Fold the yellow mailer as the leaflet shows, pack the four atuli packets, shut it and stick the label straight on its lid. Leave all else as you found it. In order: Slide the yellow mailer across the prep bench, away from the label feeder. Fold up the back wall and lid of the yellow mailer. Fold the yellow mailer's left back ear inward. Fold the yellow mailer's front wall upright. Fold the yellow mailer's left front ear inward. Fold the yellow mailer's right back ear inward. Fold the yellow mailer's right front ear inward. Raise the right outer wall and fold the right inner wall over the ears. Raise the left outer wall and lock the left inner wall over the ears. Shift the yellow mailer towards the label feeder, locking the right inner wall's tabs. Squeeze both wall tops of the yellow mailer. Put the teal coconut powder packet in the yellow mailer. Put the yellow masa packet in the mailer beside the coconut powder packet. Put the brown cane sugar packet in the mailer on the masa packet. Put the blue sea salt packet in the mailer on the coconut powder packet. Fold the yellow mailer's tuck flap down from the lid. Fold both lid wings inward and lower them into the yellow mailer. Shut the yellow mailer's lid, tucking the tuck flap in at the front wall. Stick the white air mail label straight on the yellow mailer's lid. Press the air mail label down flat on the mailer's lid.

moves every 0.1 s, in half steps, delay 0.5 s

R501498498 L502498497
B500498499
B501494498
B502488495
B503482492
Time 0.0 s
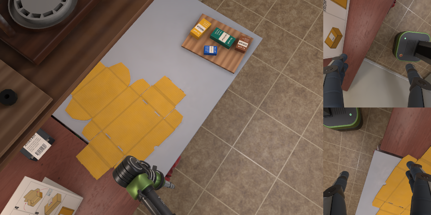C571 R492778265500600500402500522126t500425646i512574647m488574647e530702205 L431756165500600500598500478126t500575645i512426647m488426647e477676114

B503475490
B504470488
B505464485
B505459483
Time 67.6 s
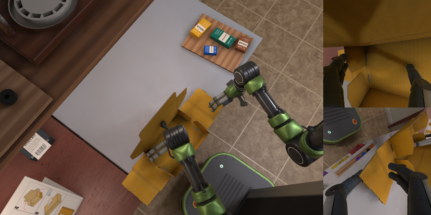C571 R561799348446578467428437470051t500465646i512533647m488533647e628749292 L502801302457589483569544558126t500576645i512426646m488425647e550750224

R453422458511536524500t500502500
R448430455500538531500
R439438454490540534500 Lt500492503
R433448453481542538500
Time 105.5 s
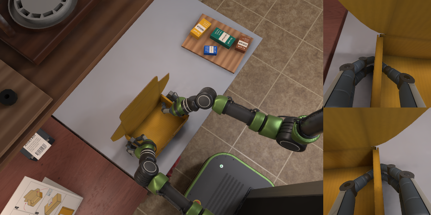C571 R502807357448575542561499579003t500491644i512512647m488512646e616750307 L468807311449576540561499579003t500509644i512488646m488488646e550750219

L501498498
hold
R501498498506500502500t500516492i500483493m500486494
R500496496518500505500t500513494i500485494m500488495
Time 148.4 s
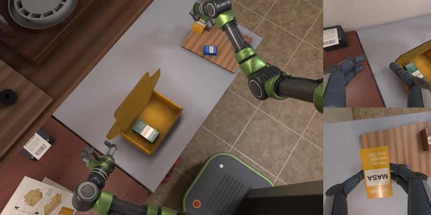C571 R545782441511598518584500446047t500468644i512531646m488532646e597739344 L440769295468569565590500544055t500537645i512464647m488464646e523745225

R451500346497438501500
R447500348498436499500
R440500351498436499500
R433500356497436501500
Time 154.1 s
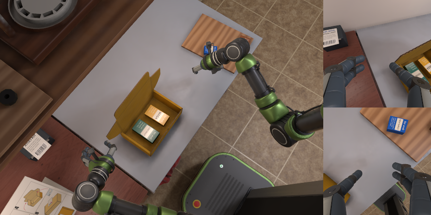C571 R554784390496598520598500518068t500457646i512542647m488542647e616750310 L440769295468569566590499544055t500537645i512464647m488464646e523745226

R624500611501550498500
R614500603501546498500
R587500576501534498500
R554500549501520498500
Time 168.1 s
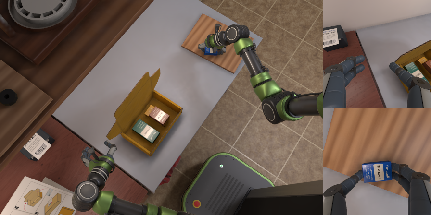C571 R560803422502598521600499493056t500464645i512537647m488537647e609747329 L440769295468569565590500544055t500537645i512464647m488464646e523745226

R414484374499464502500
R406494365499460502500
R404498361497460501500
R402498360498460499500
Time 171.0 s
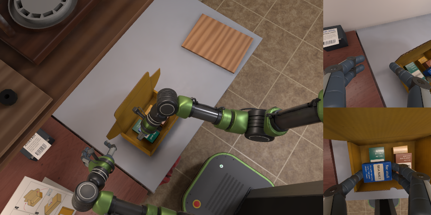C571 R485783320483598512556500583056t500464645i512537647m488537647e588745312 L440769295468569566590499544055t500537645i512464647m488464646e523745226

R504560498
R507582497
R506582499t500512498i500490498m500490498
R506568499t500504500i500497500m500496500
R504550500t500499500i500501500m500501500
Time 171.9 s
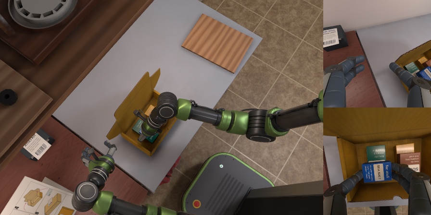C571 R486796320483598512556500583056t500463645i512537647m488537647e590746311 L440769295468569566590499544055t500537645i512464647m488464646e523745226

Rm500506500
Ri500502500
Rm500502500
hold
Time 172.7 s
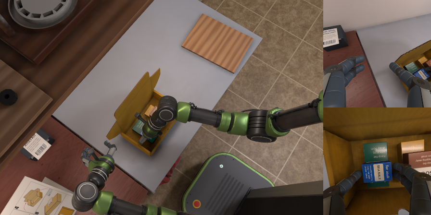C571 R486801320483598512556500583071t500455645i512543647m488544647e590746311 L440769295468569566590499544055t500537645i512464647m488464646e523745226

R501376513528470508500t500505500m500495500
R502382523552448514500t500504500i500496500m500495500
R502388534574428518500t500504500m500497500
R503392540590416519500t500501500
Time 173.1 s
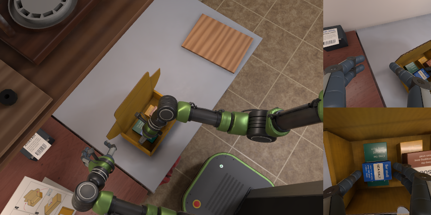C571 R486796320483598512556500583071t500456645i512543647m488544647e590746311 L440769295468569566590499544055t500537645i512464647m488464646e523745226

R504390543598412517500m500499500
R504386545601412512500
R505384548604414504500
R500378552607416499500
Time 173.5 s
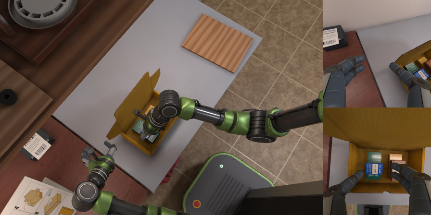C571 R485776323471591529535482592059t500462646i512538647m488538647e590746310 L440769295468569566590499544055t500537645i512464647m488464646e523745226

R495380556606422494500
R496402547586440491500
R496432536560462491500
R500462519532480494500
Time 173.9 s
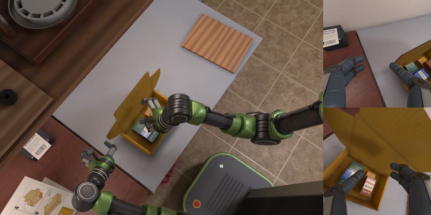C571 R485755333440559553491428569059t500462646i512537647m488538647e594747308 L440769295468569566590499544055t500537645i512464647m488464646e523745226

hold
hold
hold
hold
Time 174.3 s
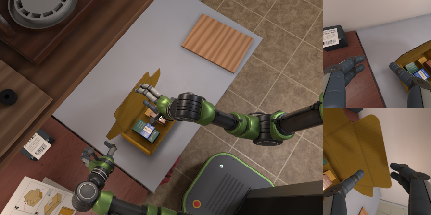C571 R484740340425539553472408527059t500462646i512537647m488538647e594747308 L440769295468569566590499544055t500537645i512464647m488464646e523745226

hold
hold
R483514513498500496500
R468530525495500492500
R463546529491498487500
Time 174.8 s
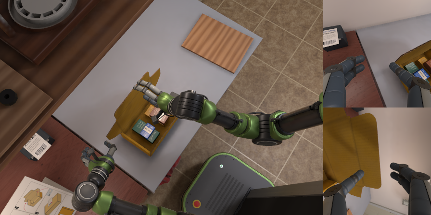C571 R483738341423536553470407520059t500462646i512537647m488538647e594747308 L440769295468569566590499544055t500537645i512464647m488464646e523745226

R472554522489498484500
R490558508487498483500
R508558495489500484500
R527554484
R539550475500500500500
R542548475511500516500m500499500
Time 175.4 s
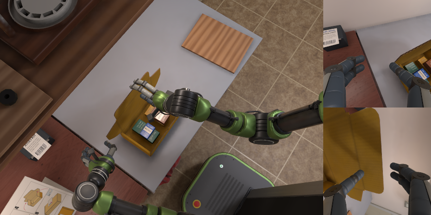C571 R479743344425541551466409523059t500462646i512537647m488538647e589746310 L440769295468569566590499544055t500537645i512464647m488464646e523745226

R537546479520500532500
R533544481528500542500i500498500m500498500
R532550483530500543500i500496500
R532562483526500538500i500493500m500493500
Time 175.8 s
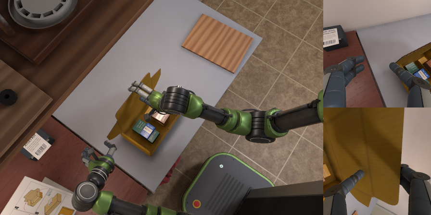C571 R479753343428550549459413527060t500462646i512538647m488538647e591746309 L440769295468569566590499544055t500537645i512464647m488464646e523745226

R530568483520498529500i500491500m500491500
R525558487513498520500i500491500m500492500
R522546488507498511500i500491500m500492500
R516536494i500487500m500488500
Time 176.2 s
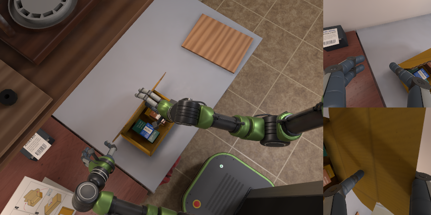C571 R485757339421531554474405517064t500462646i512543646m488542646e608750306 L440769295468568566590500544055t500537645i512464647m488464646e523744226

R509526496i500484500m500484500
Ri500482499m500482499
R502516501499500497500i500480499m500480499
Ri500479498m500480498
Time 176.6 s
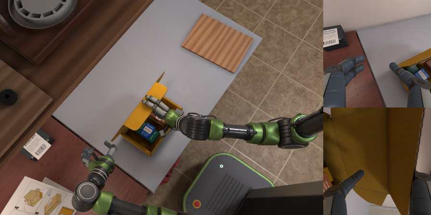C571 R489765337418512556490401506066t500462646i512545647m488545647e620750306 L440769295468569566590499544055t500537645i512464647m488464646e523745226

Ri500479498m500480498
Rm500480498
R503508502i500481497m500481497
R504496500497500493500i500482497
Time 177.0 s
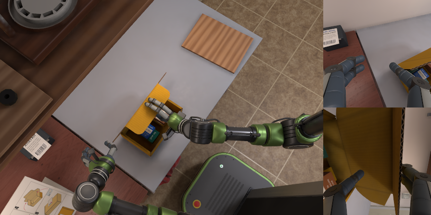C571 R490768336417509556492400505066t500461646i512544647m488544647e621750306 L440769295468568566590500544055t500537645i512464647m488464646e523745226

R504482500495500490500m500483497
R508458498491500487500i500484497
R510436495490500486500i500487498
R513416494490500486500i500492499m500492499
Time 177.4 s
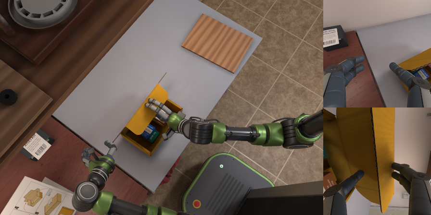C571 R490768336417509556493400505060t500461646i512539647m488539647e621750306 L440769295468568566590500544055t500537645i512464647m488464646e523745226

R515404498491500487500t500501500
R516416524492504495500i500501500m500502501
R515440562489510502500i500509501m500510502
R510480604467522507500t500501500i500512502m500512502
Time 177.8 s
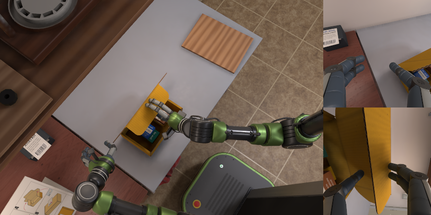C571 R491764336418514555488401507050t500461646i512528645m488528645e620750306 L440769295468569566590499544055t500537645i512464647m488464646e523745226

R507516635441532507500i500511502m500510501
R511544644411534498500m500506500
R521558643389528489500i500503500
R539564636376516486500
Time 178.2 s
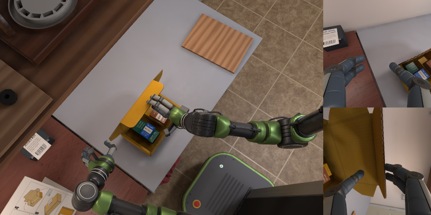C571 R493750337419522555482402513045t500462646i512523645m488524645e616750306 L440769295468569566590499544055t500537645i512464647m488464646e523745226

R555564630373508491500
R559556620376514509500
R553546607383528523500
R539530581408532525500
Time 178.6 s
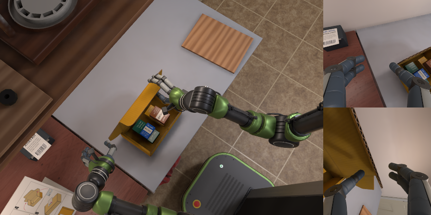C571 R495755361430546554489417555056t500463646i512535647m488535647e606749311 L440769295468569566590499544055t500537645i512464647m488464646e523745226

R525516554439528521500
R512506526468516513500
hold
hold
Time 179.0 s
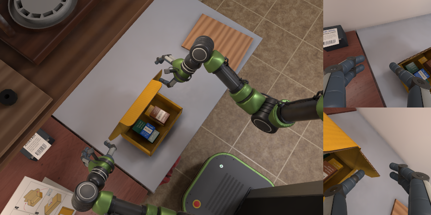C571 R502766378433571521492465593056t500463646i512536647m488536646e598745327 L440769295468569566590499544055t500537645i512464647m488464646e523745225

hold
hold
hold
hold
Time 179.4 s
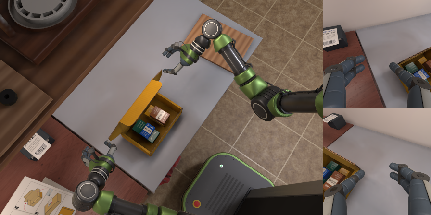C571 R506769387427568506508500600056t500463646i512536647m488536646e599744332 L440769295468569566590500544055t500537645i512464647m488464646e523745225

R500498496
hold
hold
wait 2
R485506467502492501500 L532504520502506501500
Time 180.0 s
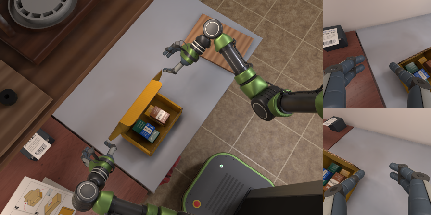C571 R506769387427568506509501600056t500463646i512536647m488536646e599744332 L440769295468569566590500544055t500537645i512464647m488464646e523745226

R469512437502484501500t500504500i500496500m500496500 L560508540503512502500t500496500i500504500m500504500
R457514418501478503500t500505500i500495500m500495500 L574512559503518502500i500505500m500505500
R457514423501478503500t500505500i500495500 L569512563502520501500t500496501i500505500
R465510440499482502500t500505500i500495500m500495500 L552512556500518500500t500496501i500505500m500505500
R475506461500488500500t500505500i500495500m500495500 L538510545500514500500t500496500i500505500m500505500
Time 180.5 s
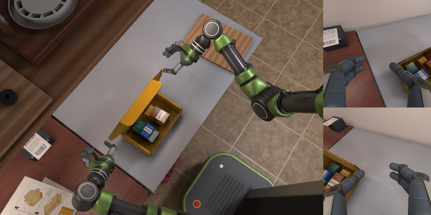C571 R505769386427568506509501600056t500463646i512536647m488536646e599744332 L440769295468569566590500544055t500537645i512464647m488464646e524745226

R486502477500492500500t500505500i500495500m500495500 Lt500495500i500505500m500505500
Rt500505500i500495500m500495500 L511500512t500495500i500505500m500505500
Rt500505500i500495500m500495500 Lt500495500i500505500m500505500
Rt500505500i500495500m500495500 Lt500495500i500505500m500505500
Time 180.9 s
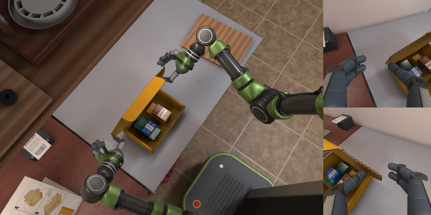C571 R499771374426567498498500600047t500467646i512532647m488532647e597745329 L451771305474567569594500535047t500532645i512468647m488468646e528746227

R504500498505500503500t500505500i500495500m500495500 Lt500495500i500505500m500505500
R506500494513498506500t500505500i500495500m500495500 L504500498500502504500t500495500i500505500m500505500
R515502484535496515500t500503500i500495500m500495500 L516502494501504529500t500495500i500505500m500505500
R523504472551496520500t500499500i500495500m500501500 L532504490502506553500t500495500i500505500m500505500
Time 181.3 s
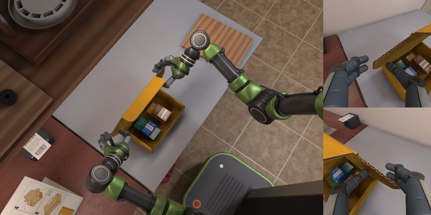C571 R496772371426567495493500600036t500473646i512526647m488526647e596745329 L454772309477568570595500531035t500526646i512474647m488474646e528746228

R525504461540502518500i500495500m500501500 L544504490503502552500t500495500i500505500m500505500
R522500457512512510500t500498500i500495500 L549500491506494532500t500495500i500505500m500499500
R514498459480522502500i500495500 L545500500508482495500t500495500i500505500m500500499
R507500467460526496500i500495500 L537502505510472466500t500501500i500505500
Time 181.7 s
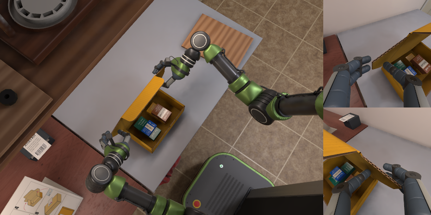C571 R496772370425566497492496600025t500479646i512520647m488521647e598746327 L455772309477567570595501530024t500521646i512479647m488479646e529746228

R502500478464522494500i500495500 L526500507509476460500t500499500i500501500
R501502484i500495500m500499500 L518500505507484471500t500492497i500506498m500509498
R499502490489506498500t500506499i500497499m500495499 L511500502502492485500t500483492i500511495m500517495
R500502493t500514495i500491496m500488497 Lt500479489i500516492m500522492
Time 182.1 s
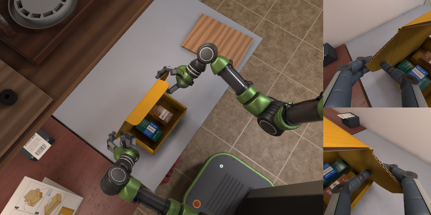C571 R500773364420559510498480598024t500477646i512514647m488523647e607749317 L462773308461558571592522533015t500514645i512486647m488479647e542749222

Rt500522491i500486493m500482494 Lm500521492
Rt500519491i500486493m500483494 Lt500485492i500511495m500520492
Rt500515493i500488494m500485495 Lt500486493m500517494
Rt500511496i500487494m500486495 Lm500516494
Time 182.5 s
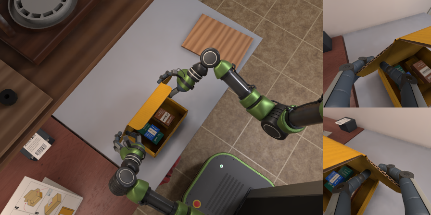C571 R501772362422562509507495600023t500477646i512510647m488525647e608749316 L465773309464562569590505543011t500512645i512489646m488479647e544750221

Rt500509497i500486494m500487496
Rt500510496 Li500511495
Rt500511496i500485493m500487496 L501498498
R500500496497498501500 L506498499504504498500
